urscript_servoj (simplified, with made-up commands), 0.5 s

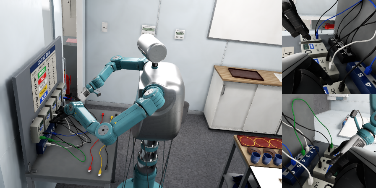R joints 79 38 -96 109 21 -35 -2, 547 -54 249, 80 -3 -60, 4 100 0, 13, tips 15 27 124, 15 67 126, 7 44 74. L joints 56 30 -60 90 44 -43 -44, 610 87 215, 71 10 -70, -13 99 1, 14, tips 15 -27 124, 15 -67 125, 7 -44 69. Torso joints 401. Base. Camera 165 1412 1138, -4 -89 -46, -99 -1 10
right: servoj([1.3790, 0.6667, -1.6682, 1.9001, 0.3675, -0.6110, -0.0295])
right: rq_move(219)
right: set_thumb([0.015, 0.027, 0.124])
right: set_index([0.015, 0.067, 0.126])
right: set_middle([0.007, 0.044, 0.074])
left: servoj([0.9741, 0.5155, -1.0507, 1.5648, 0.7728, -0.7467, -0.7754])
left: rq_move(219)
left: set_thumb([0.015, -0.027, 0.124])
left: set_index([0.015, -0.067, 0.125])
left: set_middle([0.007, -0.044, 0.069])
set_torso([0.401])
set_base([0.000, 0.000, 0.0000])

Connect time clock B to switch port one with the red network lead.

right: servoj([1.1852, 0.6899, -1.5669, 1.9943, 0.1222, -0.9598, 0.1939])
right: set_index([0.015, 0.068, 0.125])
left: servoj([0.8028, 0.5378, -0.9506, 1.8083, 0.2943, -1.0173, -0.3184])
left: set_thumb([0.015, -0.026, 0.124])
left: set_middle([0.007, -0.044, 0.074])
set_base([0.000, 0.000, 0.0001])
